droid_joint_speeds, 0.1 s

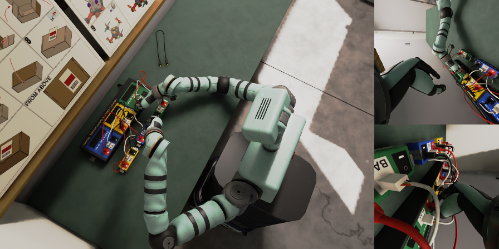R joints 65 21 -29 85 62 -68 -31, 664 13 62, 69 1 -72, 8 99 10, 3, tips 11 30 103, 13 52 107, 6 38 53. L joints 96 82 -46 115 124 -70 -22, 516 162 292, 64 0 -77, 0 100 0, 10, tips 12 -24 104, 12 -56 106, 6 -37 62. Torso joints 172. Base. Camera 262 490 1333, 11 -36 -93, -88 -47 8

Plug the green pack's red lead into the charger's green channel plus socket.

[-0.01, 0.05, 0.01, 0.22, 0.03, -0.17, 0.19, 0.94, 0.005, -0.010, 0.000, -0.002, 0.021, -0.007, 0.000, 0.000, 0.000, 0.00, 0.00, 0.00, 0.01, 0.00, 0.00, 0.01, 0.88, 0.000, 0.000, 0.000, 0.000, 0.000, 0.000, 0.000, 0.000, 0.000, 0.001, 0.000, 0.000, 0.00]
